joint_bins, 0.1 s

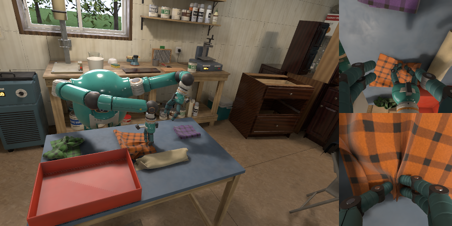R joints 134 4 -83 49 102 -87 -105, 489 205 15, -1 0 -100, -100 3 1, 10, tips 0 -13 142, 12 13 144, -12 15 144. L joints 114 108 -64 104 -52 92 30, 448 345 164, 1 -37 -93, 100 2 0, 67, tips 0 43 146, 12 -41 147, -12 -41 147. Torso joints 321. Base. Camera 1330 -113 689, -79 40 -46, 40 91 11

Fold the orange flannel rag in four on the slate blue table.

128 128 128 128 128 128 128 31 128 128 128 128 128 128 128 128 128 128 128 128 128 128 128 128 135 128 128 128 128 128 128 128 128 128 128 128 128 128
